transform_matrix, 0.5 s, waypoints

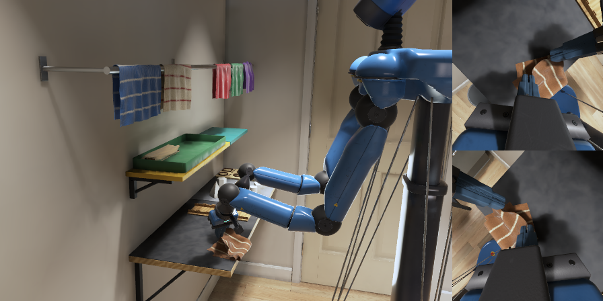R 570 9 842, 28 45 -85, 81 -59 -5, 2. L 571 101 846, 27 -46 -84, -78 -62 10, 2. Base. Camera 213 1439 1468, 24 -95 -22, -97 -25 2
right matrix: 0.520 0.808 0.277 0.570 0.670 -0.588 0.453 0.009 0.529 -0.050 -0.847 0.842; gripper: 0.002
left matrix: 0.571 -0.776 0.267 0.571 -0.629 -0.623 -0.465 0.101 0.527 0.097 -0.844 0.846; gripper: 0.002
base: 0.000 0.000 0.000

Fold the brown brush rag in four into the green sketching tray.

right matrix: 0.521 0.808 0.275 0.552 0.672 -0.587 0.451 0.010 0.525 -0.050 -0.849 0.855; gripper: 0.000
left matrix: 0.579 -0.771 0.265 0.552 -0.624 -0.628 -0.465 0.102 0.525 0.104 -0.845 0.860; gripper: 0.005
base: -0.001 0.000 0.000
